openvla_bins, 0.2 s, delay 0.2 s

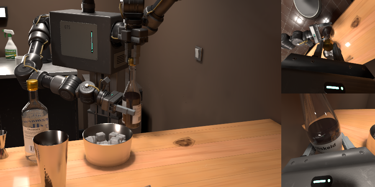R -20 59 1301, 92 30 -24, -33 30 -90, 71. L -31 -124 1246, -3 94 33, 72 25 -65, 30. Camera 582, 3 -95 -32

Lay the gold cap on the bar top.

128 128 128 128 128 128 142 133 116 124 128 128 128 0
